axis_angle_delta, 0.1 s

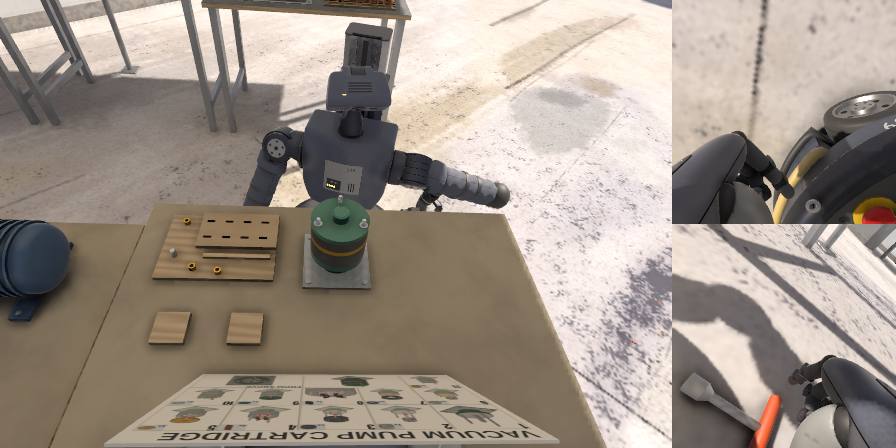R 459 -118 47, -1 1 -100, 65 76 0, 72, tips 15 -12 123, 15 106 123, 6 44 74, -10 40 66, -21 39 60. L -161 250 264, 27 -84 -47, 15 -45 88, 31, tips 10 -3 124, 16 -56 125, 7 -43 74, -10 -40 67, -21 -39 60. Base. Camera 1024 144 1490, -65 -11 -75, -23 97 6

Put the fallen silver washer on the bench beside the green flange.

right position: -0.2 -0.1 -1.6; rotation: 0.24 0.67 -0.71 0.7; gripper: 7.1; thumb: 0.0 0.0 0.0; index: 0.0 0.0 0.0; middle: 0.0 0.0 0.0; ring: 0.0 0.0 0.0; little: 0.0 0.0 0.0
left position: 0.5 -0.5 0.0; rotation: -0.26 -0.66 -0.71 0.7; gripper: 3.1; thumb: 0.0 0.0 0.0; index: 0.0 0.0 0.0; middle: 0.0 0.0 0.0; ring: 0.0 0.0 0.0; little: 0.0 0.0 0.0
base: 0.0 0.0 0.0
